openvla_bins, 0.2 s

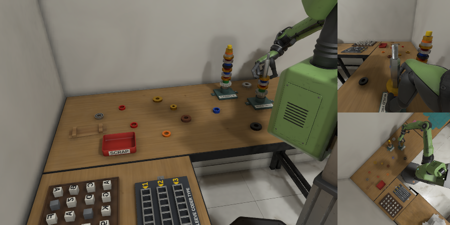R 447 -156 1232, -2 100 1, -100 -2 5, 29, tips 17 16 110, 16 76 111, 6 45 63, -11 43 55. Base. Camera 704, -2 -83 -56

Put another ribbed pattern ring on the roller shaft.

128 128 128 128 128 128 80 128 125 130 128 131 131 128 128 128 128 128 128 128 128 128
